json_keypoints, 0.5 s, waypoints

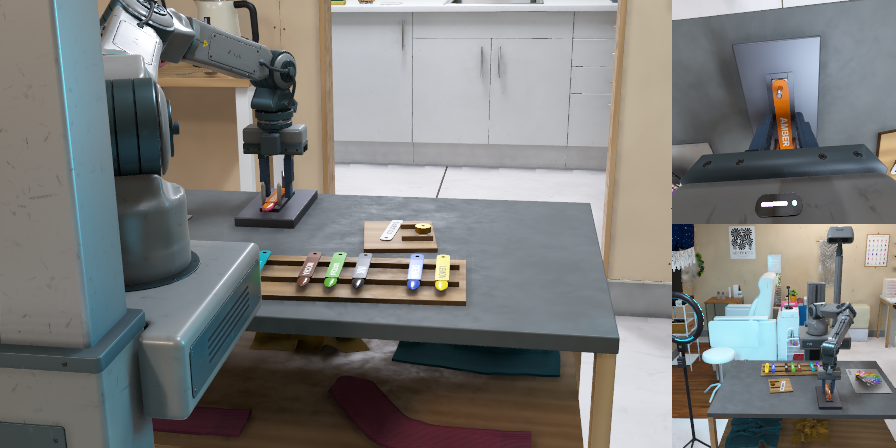R 729 -13 43, 0 0 -100, -2 -100 0, 31. Base. Camera -912 -427 508, 94 17 -30, 18 -98 -2
{"arm": {"points": [728.7, -12.6, 162.8, 729.2, 12.4, 42.6, 728.4, -38.6, 42.9]}, "base": [0.0, 0.0, 0.000]}

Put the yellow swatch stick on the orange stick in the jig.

{"arm": {"points": [728.5, -12.5, 176.8, 729.2, 12.4, 56.6, 728.4, -38.6, 56.9]}, "base": [0.4, 0.0, 0.000]}
